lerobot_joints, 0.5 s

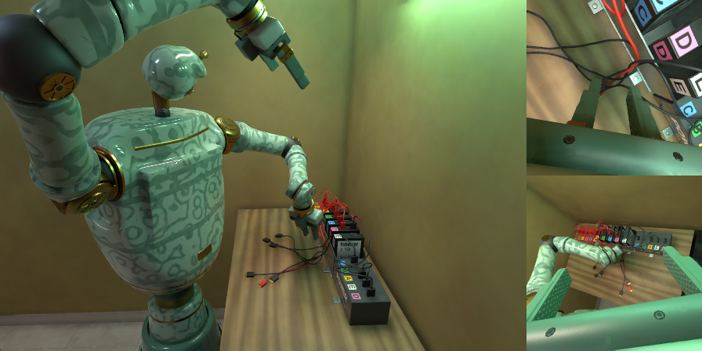R joints 144 26 -87 91 -68 76 4, 383 36 692, 23 68 -69, 80 -54 -27, 110. L joints 58 65 -82 128 88 -119 3, 344 340 141, 9 35 -93, 97 -23 0, 32. Torso joints 364. Base. Camera 645 -542 700, -46 82 -34, 88 48 -2
{"right_j1.pos": 144.2, "right_j2.pos": 26.3, "right_j3.pos": -86.6, "right_j4.pos": 91.0, "right_j5.pos": -68.0, "right_j6.pos": 76.5, "right_j7.pos": 4.3, "right_grip.pos": 100, "left_j1.pos": 58.4, "left_j2.pos": 64.8, "left_j3.pos": -82.1, "left_j4.pos": 128.5, "left_j5.pos": 88.4, "left_j6.pos": -118.9, "left_j7.pos": 2.8, "left_grip.pos": 29, "t1.pos": 363.5, "forward.pos": 0.0, "left.pos": 0.0, "turn_left.pos": 0.0}

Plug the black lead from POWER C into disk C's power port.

{"right_j1.pos": 144.2, "right_j2.pos": 26.3, "right_j3.pos": -86.6, "right_j4.pos": 91.1, "right_j5.pos": -68.1, "right_j6.pos": 76.5, "right_j7.pos": 4.3, "right_grip.pos": 100, "left_j1.pos": 54.9, "left_j2.pos": 70.3, "left_j3.pos": -86.6, "left_j4.pos": 129.5, "left_j5.pos": 90.2, "left_j6.pos": -123.7, "left_j7.pos": 25.6, "left_grip.pos": 29, "t1.pos": 363.5, "forward.pos": 0.0, "left.pos": 0.0, "turn_left.pos": 0.0}
